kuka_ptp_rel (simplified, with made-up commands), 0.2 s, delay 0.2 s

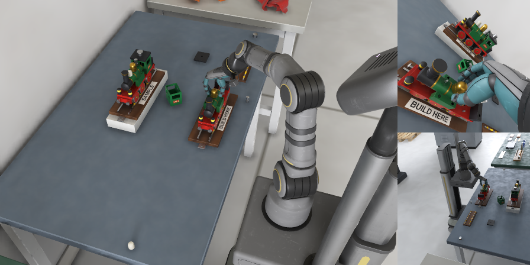R joints 62 8 10 106 34 44 -64, 380 -298 135, -2 0 -100, 99 -16 -2, 28, tips 13 19 105, 21 60 106, 6 60 105. Torso joints 464. Base. Camera 92 698 1061, 22 -64 -74, -95 -32 -1

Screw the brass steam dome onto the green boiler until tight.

PTP_REL {A1 -1.18, A2 9.89, A3 2.35, A4 -13.99, A5 -6.61, A6 15.74, A7 -12.60}
GRIP(28.2)
